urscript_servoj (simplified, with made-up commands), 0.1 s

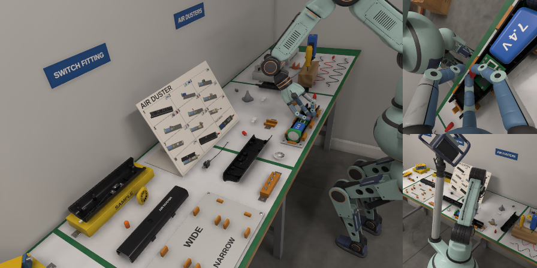R joints -37 34 100 10 75 19, 225 273 854, -62 -15 -77, 75 18 -64, 13, tips 0 -18 147, 11 4 149, -12 5 149. Torso joints 202. Base. Camera -275 1242 1498, 65 -52 -55, -68 -72 -12
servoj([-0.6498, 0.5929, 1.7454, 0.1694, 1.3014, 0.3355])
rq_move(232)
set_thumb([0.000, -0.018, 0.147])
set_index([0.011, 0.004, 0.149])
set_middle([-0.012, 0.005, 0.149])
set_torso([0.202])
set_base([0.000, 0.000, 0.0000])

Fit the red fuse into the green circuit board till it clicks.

servoj([-0.6463, 0.6047, 1.7274, 0.1752, 1.3330, 0.3444])
rq_move(255)
set_index([0.002, 0.003, 0.145])
set_middle([-0.004, 0.003, 0.146])
